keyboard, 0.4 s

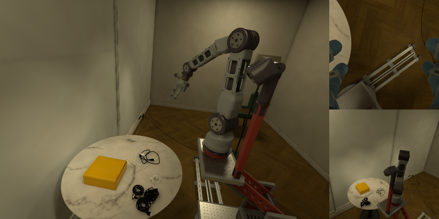R 144 353 1195, -17 87 46, 59 -29 76, 112, tips 18 -64 147, 18 64 147, -18 64 147, -18 -64 147. Base. Camera 835, 4 39 92, 100 -9 0

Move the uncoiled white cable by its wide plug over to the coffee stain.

> a76 f73 w2 q5 j6 x26 thumb 0 7 0 index 0 -14 0 middle 0 -14 0 ring 0 14 0
